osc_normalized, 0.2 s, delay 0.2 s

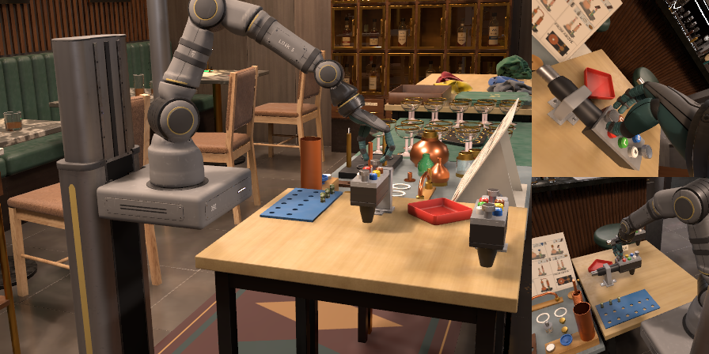R 516 116 142, -2 0 -100, 100 4 -2, 25, tips 13 21 104, 20 58 105, 6 59 106. Base. Camera 857 -1341 488, -38 89 -25, 92 38 -3

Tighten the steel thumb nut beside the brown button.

[0.002, 0.004, 0.002, 0.008, -0.008, 0.518, 0.38, 0.000, 0.000, 0.000, 0.000, 0.000, 0.000, 0.000, 0.000, 0.000, 0.000, 0.000, 0.000]
